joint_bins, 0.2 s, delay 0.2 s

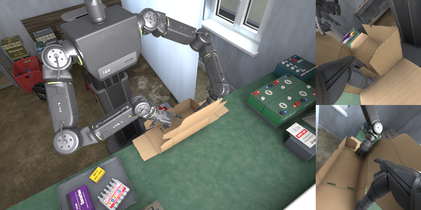R joints 44 27 -70 119 40 -70 18, 388 37 903, 0 -2 -100, 48 88 -2, 81, tips 14 -26 95, 22 120 81, 4 32 56, -8 27 53, -14 27 82. L joints 37 57 -66 84 106 -60 -92, 410 267 774, 0 0 -100, 15 99 0, 0, tips 14 -34 104, 17 -44 104, 2 -41 104, -10 -42 100, -23 -41 91. Torso joints 767. Base. Camera 787 -253 1616, -55 36 -75, 62 78 -8

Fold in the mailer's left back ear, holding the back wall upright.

143 147 112 132 147 128 113 255 128 128 128 128 128 128 128 128 128 128 129 127 128 128 128 128 128 128 128 128 128 128 1 128 128 128 128 128 128 128 128 128 128 128 128 128 128 128 129 128 128 128
